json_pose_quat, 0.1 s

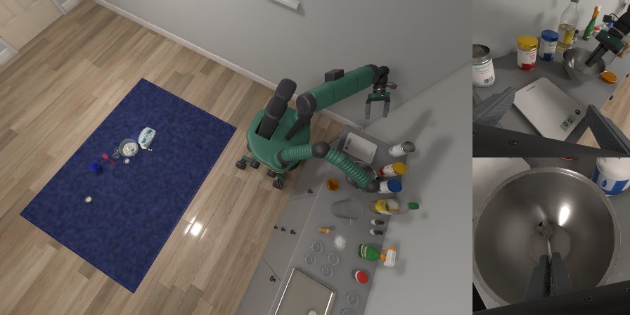R 527 -146 865, 17 40 -90, 88 -46 -4, 6. L 445 250 1015, 49 -69 -53, -82 -57 -1, 110. Base. Camera -111 -721 2012, -10 28 -95, 88 47 4
{"right": {"position": [0.527, -0.146, 0.865], "rotation": [0.131, -0.836, -0.501, -0.181], "gripper": 0.006}, "left": {"position": [0.445, 0.250, 1.015], "rotation": [0.221, 0.776, -0.406, 0.430], "gripper": 0.110}, "base": [0.000, 0.000, 0.000]}

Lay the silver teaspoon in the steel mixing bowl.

{"right": {"position": [0.528, -0.146, 0.867], "gripper": 0.000}, "left": {"rotation": [0.222, 0.776, -0.405, 0.430]}}
